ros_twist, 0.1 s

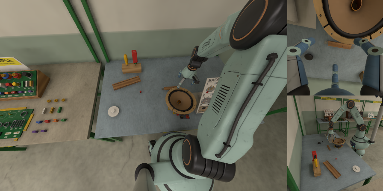R 445 -143 159, 0 0 -100, 33 94 0, 109, tips 0 -64 147, 53 31 147, -53 31 147. Base. Camera 34 204 751, 48 -5 -87, -10 -99 0

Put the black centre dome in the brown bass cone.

twist: {linear: {x: 0.186, y: -0.107, z: -0.046}, angular: {x: 0.00, y: 0.00, z: 0.00}}
gripper: {position: 0.091}
thumb: {thumb_x: 0.000, thumb_y: 0.026, thumb_z: 0.002}
index: {index_x: -0.029, index_y: -0.017, index_z: 0.002}
middle: {middle_x: 0.030, middle_y: -0.017, middle_z: 0.002}
cmd_vel: {linear: {x: 0.000, y: 0.000}, angular: {z: 0.00}}
